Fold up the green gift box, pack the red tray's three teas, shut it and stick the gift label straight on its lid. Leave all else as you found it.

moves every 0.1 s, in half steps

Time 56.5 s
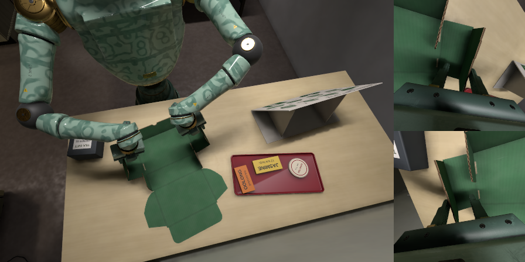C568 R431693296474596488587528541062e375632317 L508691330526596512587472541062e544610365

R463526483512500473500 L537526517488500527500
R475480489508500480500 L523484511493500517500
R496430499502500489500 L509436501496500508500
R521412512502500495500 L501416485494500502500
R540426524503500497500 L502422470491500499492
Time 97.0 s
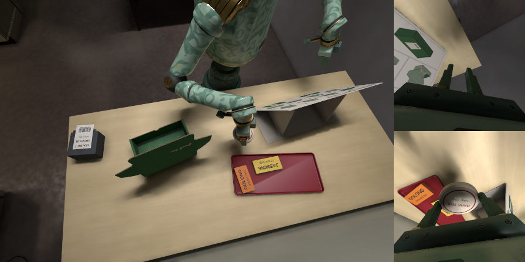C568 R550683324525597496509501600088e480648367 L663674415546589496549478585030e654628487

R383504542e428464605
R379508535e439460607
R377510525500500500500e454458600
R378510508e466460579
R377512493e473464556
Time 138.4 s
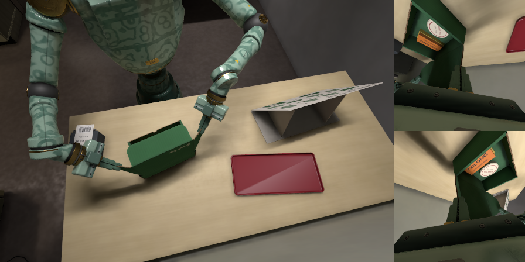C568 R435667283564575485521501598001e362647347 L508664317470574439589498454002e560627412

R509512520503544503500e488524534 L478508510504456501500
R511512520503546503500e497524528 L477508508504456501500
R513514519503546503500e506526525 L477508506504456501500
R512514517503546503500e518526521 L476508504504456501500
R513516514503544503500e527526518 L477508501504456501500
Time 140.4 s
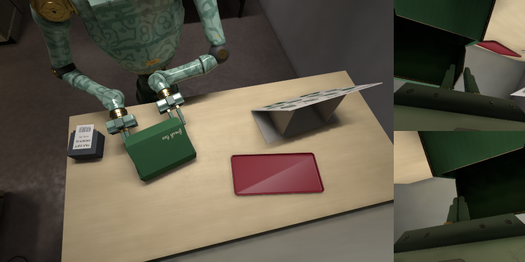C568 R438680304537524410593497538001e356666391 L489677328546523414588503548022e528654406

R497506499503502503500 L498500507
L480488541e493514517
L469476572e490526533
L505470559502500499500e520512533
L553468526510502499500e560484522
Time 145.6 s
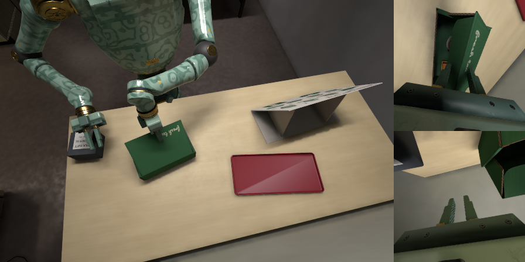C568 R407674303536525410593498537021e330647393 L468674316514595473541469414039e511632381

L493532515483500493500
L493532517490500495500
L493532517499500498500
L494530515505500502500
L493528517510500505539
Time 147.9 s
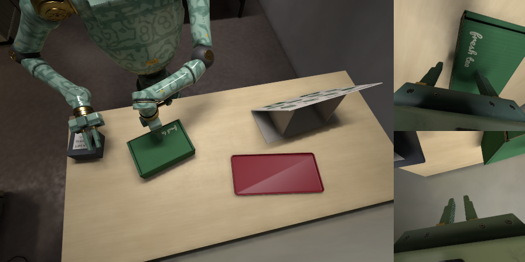C568 R406673302536525410593499537023e329646393 L462689328504600493543492410074e509639385

R500490500481486549500 L517416518500500500484
R501486502476482559500 L539438546
R501484504474480562500e476454453 L562466576502500499489
R504484505474480562500e478452453 L576494592
R504488507476482561504e484460459 L578514594502500499490
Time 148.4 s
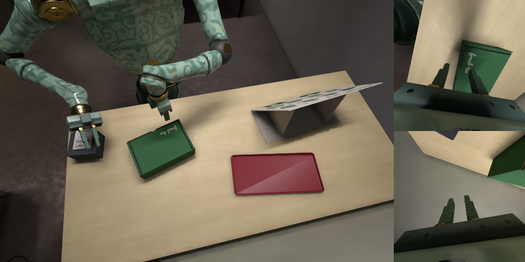C568 R407670303539524411572553546024e324636383 L474675343503600493543492410047e528635389

R503496508476482559500e488466466 L576528592
R500502506476480559500 L574532593502500499493
R501508504474480562500 L577534594
R500514500474482562500 L577532594e572520600
R501512496474482562500 L579524596e568512608
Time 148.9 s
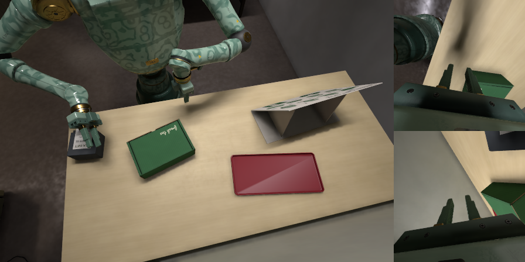C568 R407671304541525412522591536028e322629375 L493683368503600493543492410030e550641412

R497510492477482556500 L576516592e562498608
R497508492484486541500 L562508576
R499506496491492524500 L545504557
R499504498496496512500 L523502530
hold
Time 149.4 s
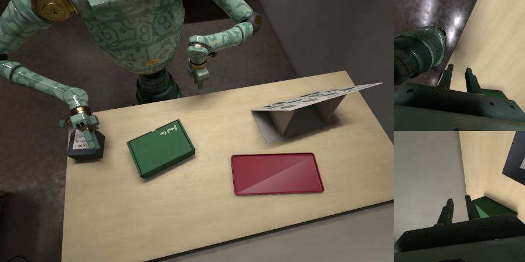C568 R407673303542526413487596523028e322627371 L507685386503600493543492410030e561639433

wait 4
L501500502
hold
hold
hold
B500500496
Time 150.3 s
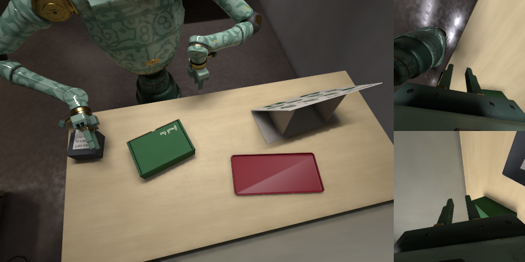C568 R407673303542527413487596523028e322627371 L507686386504600493543493410030e561639433

B498501484
B496502467
B494503451
B494503440
B493503434
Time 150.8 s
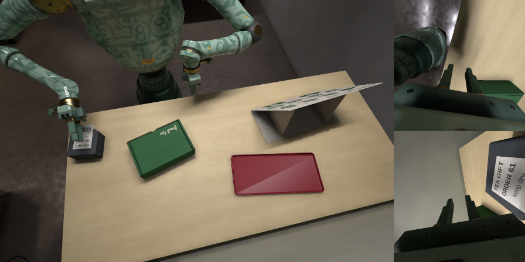C568 R389673311530527408490596525028e315627390 L500686379503600493530493405030e560639419

B493503433
B493503439
B494503449
R500498500 B496502463
B498501481
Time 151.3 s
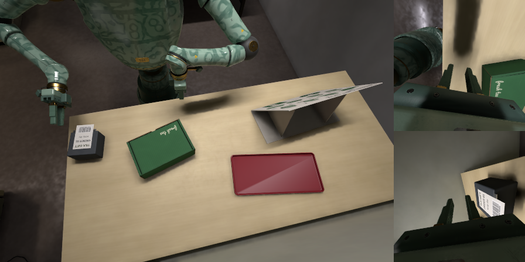C568 R363673328510527404496596526028e308627420 L486686371501600493509492401030e554639397

hold
hold
hold
hold
R502502506
R515518533
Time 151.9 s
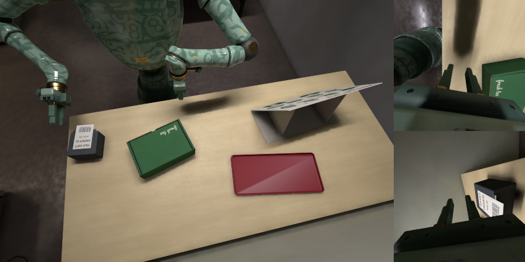C568 R363673328509527404496596526028e308627421 L486686371501600493509493401030e554639397

R531536566
R537540591
R540540600
R544548591
R543552565
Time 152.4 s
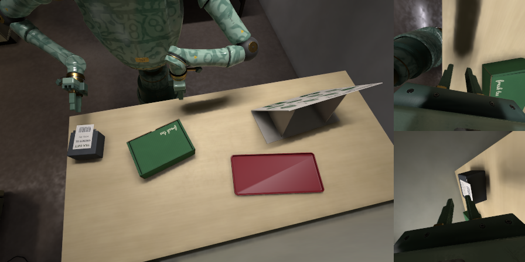C568 R373684350509527404496596526028e312635433 L486686371501600493509493401030e554639397

R530542513
R516526471e520532485
R505510466
hold
hold
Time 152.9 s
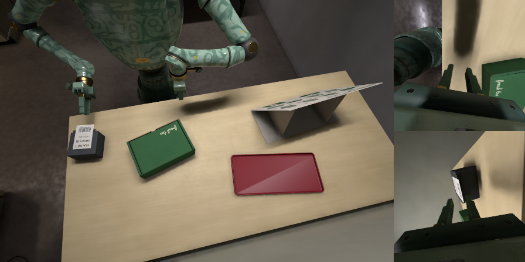C568 R377690349509526404496596526028e317642433 L486686371501600493509493401030e554639397

hold
R502516463
R505528428500500500497
R506520424499500498500
R505504441499500498484
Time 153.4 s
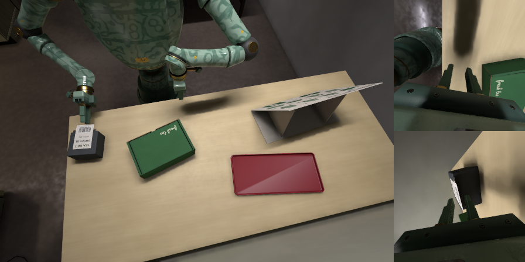C568 R378694338509526404497597526025e321647428 L486686371501600493509493401030e554639397

R502494468
R499492492
R500494500
R501496502
hold
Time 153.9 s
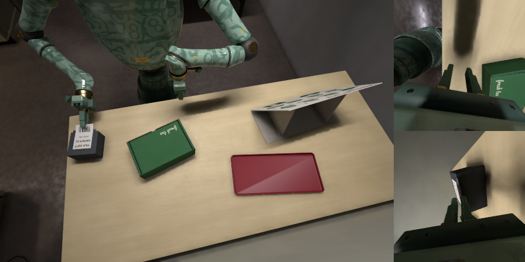C568 R378693334509526404497597525009e322648426 L486686371501600493509493401030e554639397

R501500502502500499491
R500500500
hold
hold
R500496500
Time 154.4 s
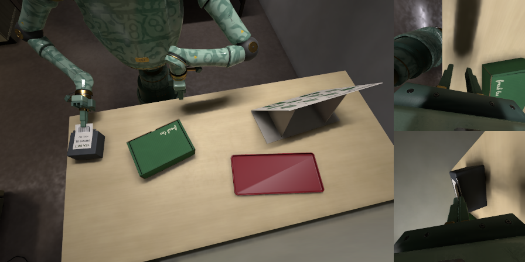C568 R378693334509527404497596526000e321648426 L486686371501600493509493401030e554639397

R499486509
R499472522500500500500
R497456541
R497444552e466456518
R497430554
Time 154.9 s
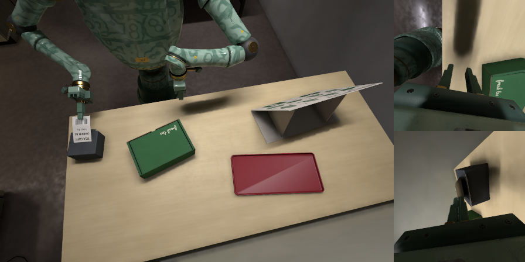C568 R378684341510527404497596526000e316641429 L486686371501600493509493401030e554639397

R500420544
R520426516498498501500 L504500499
R544442485498496501500 L506500500
R569466460500492500500 L510500499
R590486448500486500500 L509498497
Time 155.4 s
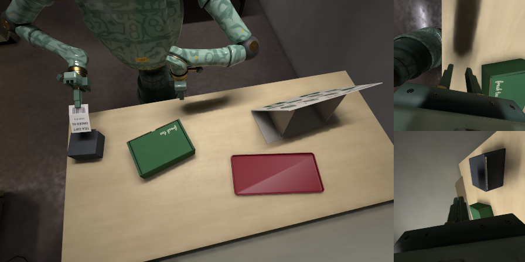C568 R386668343512527404496596526000e316641427 L487686371501600493509493401030e555639398

R602496446500482500500e560572441 L509498497
R605502447500482500500e564562434 L510500499
R606506451500482500500 L510500499
R607506455500482500500 L509500497
R609508461500482500500 L509500497
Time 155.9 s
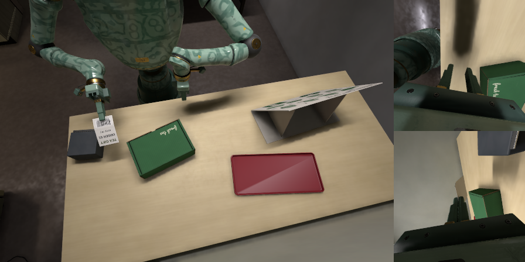C568 R413669329526526407492596525000e335658412 L490686370501600493509493401030e556638399

R610510465502482499500 L510500499
R610510471502482499500 L510498499
R612510475500482500500e571516442 L510498499
R614510474500482500500e573508441 L510500499
R606510470500484500500e572502446 L510500499
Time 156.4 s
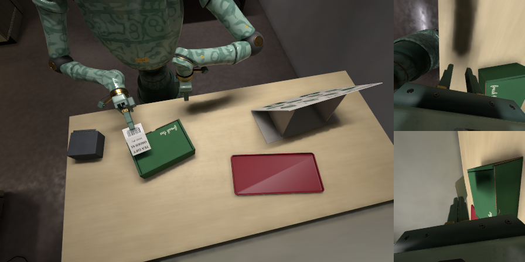C568 R444671321540526412488596523000e355664397 L493686370501600493509493401030e558636401

R586508475502488499500 L508500497
R562508483 L504500501
R531506492
R508502497500498500500 L500498500
R500500500
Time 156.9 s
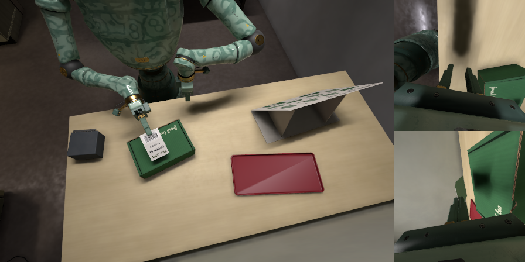C568 R458673317545527415487596523000e366664390 L494686370501600493509493401030e559636402

hold
R500504500 L499500496
R496524499500502500500 L488496472500494500500
R493546498497504499500 L475492445503486501500
R495548498 L463488422504484501500
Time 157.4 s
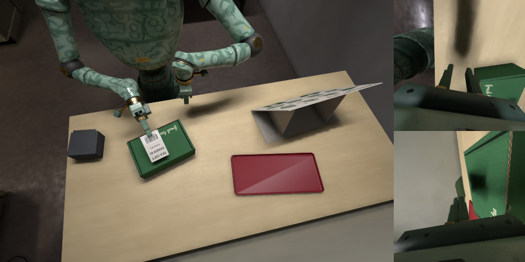C568 R457678317544526414487597523000e367665392 L492685363501600494514493401030e556636397

R496538499500502500500 L458486409502484499500
R497526503 L457486405502484499500
R498520505 L457486405503484501500e435500440
R498518505 L457486405501484502500
R498516505 L457486405501484502500
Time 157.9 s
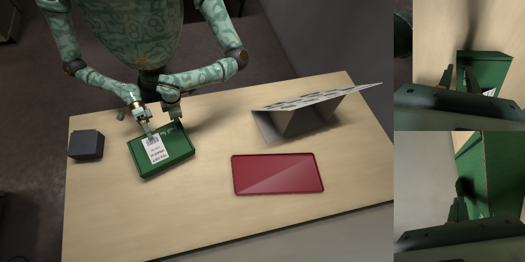C568 R456685317544526414487597523000e367667395 L481682338502600497529497404030e539636379

R498514505 L458486402500484500500
R497512503 L458488402500484500500
R497512503 L456488403501484502500
R499510504 L457492405501486502500
R499508504 L460516414500488500500
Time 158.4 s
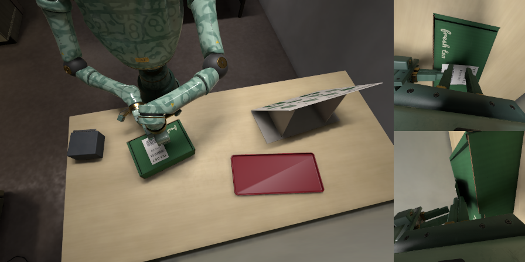C568 R456689318544526414487597523000e367667397 L469679311501600500543500410030e517630365

R499508503 L466544431497492499500
L479560463
L490562489
L498552501498500501500
L501538502
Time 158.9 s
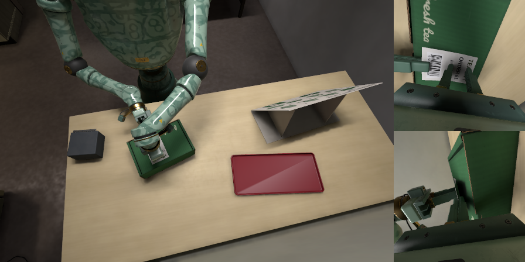C568 R456691318544527414487596523000e367667397 L464691302501600500546500411030e501630363

L503524501498500501497
R500492500497500499513
hold
hold
hold
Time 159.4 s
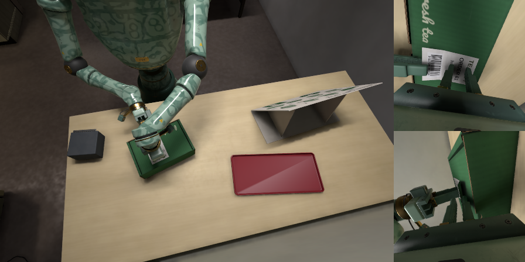C568 R456690319544526414487597523013e367667397 L464692302501600499546499411027e501631363

R499500503
R488498525e479502513
R472492543502500499509 L502516499
R455482524508500504500 L502502499
R445474493513500506516 L501490502
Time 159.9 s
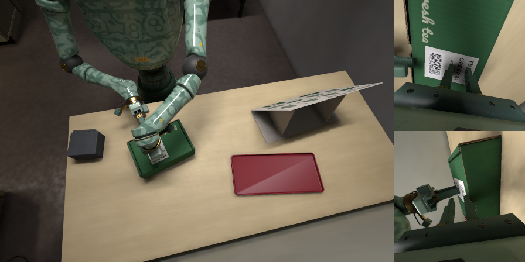C568 R450688325543528415486596525022e360667400 L464692302501600499546499411027e501631363

R436466473516500509500 L495488516
R431464466518498509510 L488496532
R431464458518498509500 L489514525
R431466452518500509509 L496524508
R432468449518500509500 L500518500
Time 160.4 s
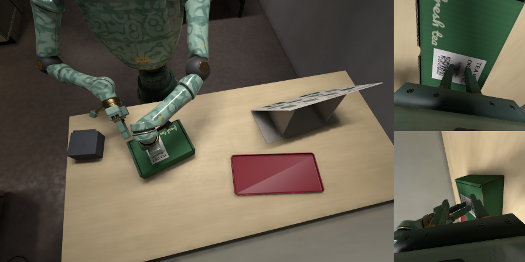C568 R432679315541545420479589539050e345656390 L462692306501600499546499411027e504633365

R433472447518500509500 L501514502
R434474444518500509500e457436455 L501502502
R435472446518500509500e461434459 L498488507502500499486
R449476460518500509500e474444467 L481486543
R462482475517500507500e485458474 L466494573
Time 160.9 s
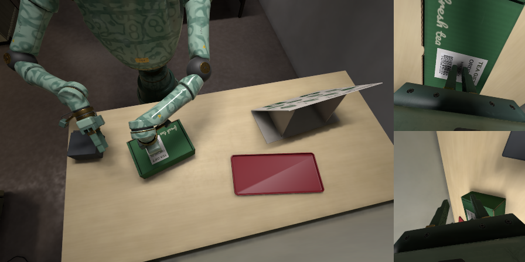C568 R415672301536560429471580553050e335640379 L460691309502600499546498411013e506634365

R479492488510500505500e492476484 L474514560
L491524522
L497518503
hold
R502500499
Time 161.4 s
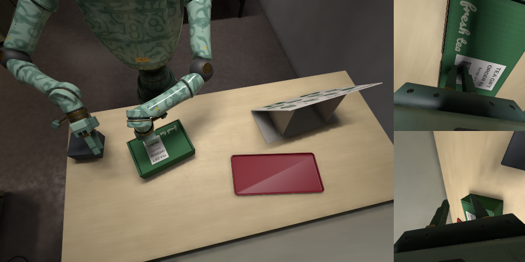C568 R412671299535564432470577556050e334637377 L457693317502600499546498411013e507638368

L500512500503500501500
hold
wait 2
R499502496
hold
hold
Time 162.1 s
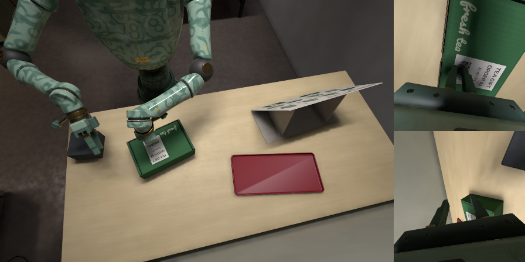C568 R412672299535564432470577556050e334637377 L457693317502600499546499411013e507638368

hold
L501480502501500502507
L508448504501500502517
L527424510500500500500
L550420523502500499511
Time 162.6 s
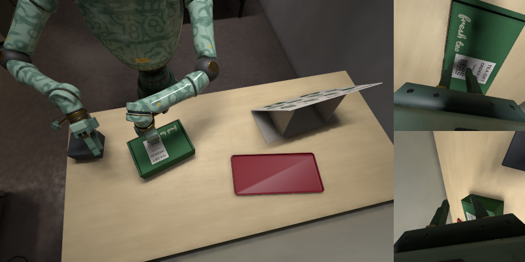C568 R412672298535564432470577557050e334637377 L459684318501600499546499411030e512635366

L574436532
L589462539500500500509
L597478543
L598482545e591492545
L598484547e587492551
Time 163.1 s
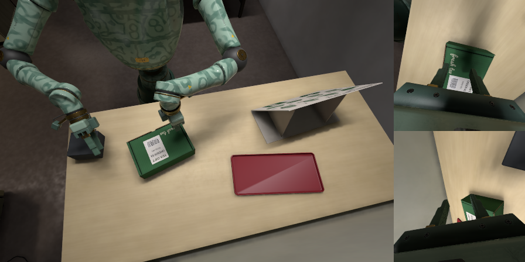C568 R412672299535564432470577556050e334637377 L482673328501600498546498411050e537630374

L595486544e581488553
L579488534
L560490526
L530494515
L510498505
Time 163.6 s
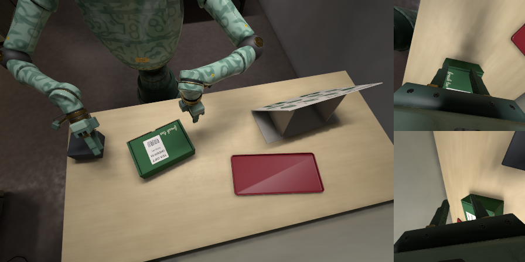C568 R412672299535564432470577556050e334637377 L500670337501600499546499411050e552627385

hold
hold
hold
hold
hold
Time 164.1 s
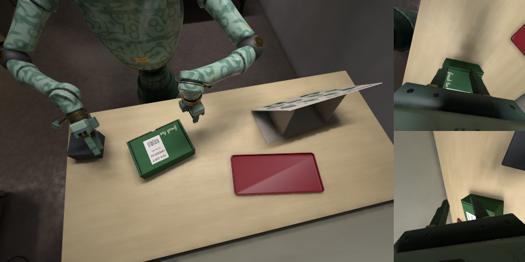C568 R412672299535564432470577556050e334637377 L500670337501600499546499411050e552627384

hold
hold
hold
hold
hold
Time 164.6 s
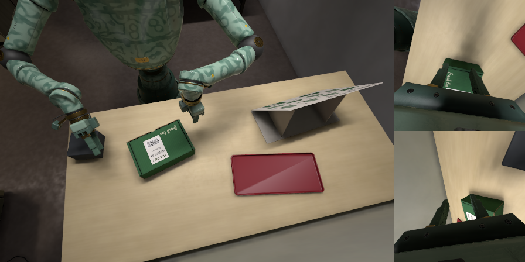C568 R412672299535564432470577557050e334637377 L500670337501600499546499411050e552627384

done
